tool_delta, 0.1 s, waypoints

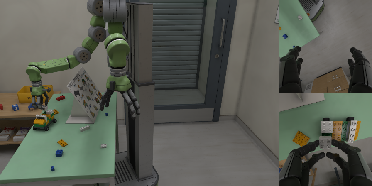R -639 677 1347, 1 100 0, -18 0 -98, 27, tips 18 -21 146, 18 21 146, -18 9 143, -18 -9 143. L -80 426 821, 0 100 0, 89 0 -47, 126, tips 18 74 147, 18 -74 147, -18 -74 147, -18 74 147. Base. Camera 1507, 0 40 92, 100 0 0

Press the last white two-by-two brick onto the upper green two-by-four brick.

R500500512500499501485t500510497i500488496m500501499r500499499 L500501500 B500500500
